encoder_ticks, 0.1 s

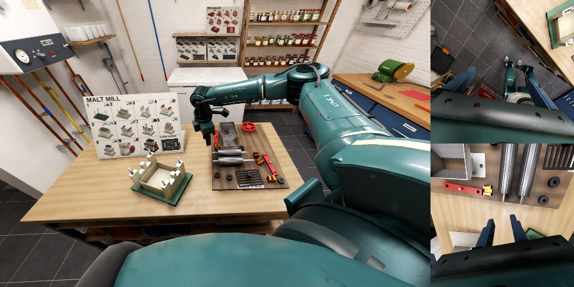R joints 97 43 -110 87 -91 76 145, 527 -265 130, 6 -10 -99, -98 18 -8, 34. L joints 127 69 -91 126 122 -109 62, 298 271 368, 0 0 -100, 0 -100 0, 110. Torso joints 479. Base. Head -32 43. Camera 100 -44 553, 62 -39 -68, -53 -85 0
3148,2537,791,3042,1016,2910,3697,34,3490,2838,1015,3487,3432,813,2757,110,479,0,0,2048,1686,2536

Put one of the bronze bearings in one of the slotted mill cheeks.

3099,2554,806,2917,1063,2891,3668,34,3490,2838,1015,3487,3432,812,2757,110,479,0,0,2048,1687,2536
